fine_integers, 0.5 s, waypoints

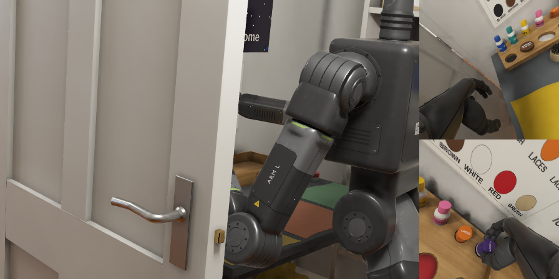R 661 -237 64, 3 -1 -100, 100 -4 3, 26, tips 15 25 124, 24 64 125, 6 68 125, -11 43 56, -22 42 51. L 418 221 101, 0 0 -100, -100 -7 0, 57, tips 15 -11 124, 24 -83 125, 6 -83 126, -10 -40 66, -21 -39 60. Base. Camera -520 1343 537, 57 -80 -20, -80 -59 8
66069,-23675,6386,22504,21513,148,2620,1487,2507,12440,2447,6431,12504,626,6823,12530,-1060,4317,5610,-2222,4157,5057,41808,22101,10106,-23002,21392,-5,5688,1518,-1084,12449,2373,-8275,12539,642,-8270,12554,-967,-4000,6637,-2131,-3882,5991,0,0,0

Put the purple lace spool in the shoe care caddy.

66021,-23650,5644,22508,21514,150,1067,1687,3707,12140,2358,6011,12395,617,6129,12322,-1080,4339,5605,-2187,4157,5046,41810,22108,10098,-22991,21382,-11,5688,1539,-1085,12447,2371,-8294,12540,626,-8313,12600,-968,-3999,6643,-2146,-3887,5960,0,0,0
